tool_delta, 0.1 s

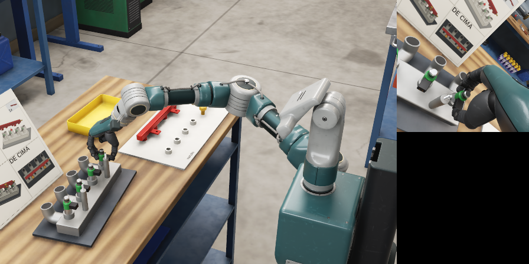R -269 960 1368, 1 100 -1, -96 1 28, 29, tips 15 23 124, 24 67 125, 6 68 125, -10 43 56, -22 42 51. Base. Camera 1053, 0 54 84, 100 -1 0

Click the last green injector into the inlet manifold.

R500499513501500500485t505533488i497482494m500485494r500500500l501500500 B500500500
